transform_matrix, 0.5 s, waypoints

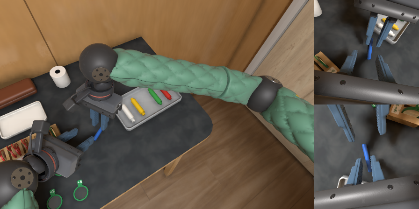R 808 -490 862, 6 29 -96, 97 -23 -1, 20. L 836 -433 880, -18 -75 -64, -97 23 1, 43. Camera 632 -263 1419, 4 -51 -86, -98 -20 8
right matrix: 0.226 0.972 0.064 0.808 0.929 -0.235 0.286 -0.490 0.293 -0.006 -0.956 0.862; gripper: 0.020
left matrix: -0.140 -0.973 -0.181 0.836 -0.622 0.229 -0.749 -0.433 0.770 0.008 -0.638 0.880; gripper: 0.043

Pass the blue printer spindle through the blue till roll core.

right matrix: 0.616 0.763 0.198 0.790 0.728 -0.647 0.229 -0.548 0.303 0.003 -0.953 0.881; gripper: 0.044
left matrix: -0.138 -0.975 -0.172 0.828 -0.629 0.221 -0.746 -0.441 0.765 0.005 -0.644 0.880
